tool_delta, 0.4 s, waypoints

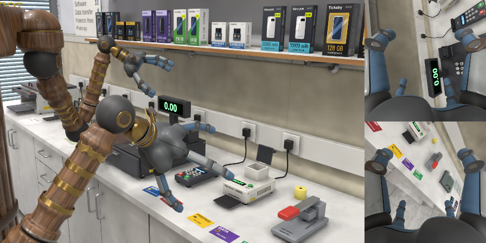R 32 360 874, 60 62 50, 70 -11 -71, 195, tips 0 -110 179, 109 0 179, 0 109 179, -109 0 179. L -99 252 1635, 84 55 -4, -28 37 -88, 187, tips 0 103 179, 103 0 179, 0 -103 179, -103 0 179. Camera 1531, 0 26 96, 100 0 0

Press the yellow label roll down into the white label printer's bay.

R500500500500500500500 L551537552507495483471t500488500i482500500m500518500r518500500
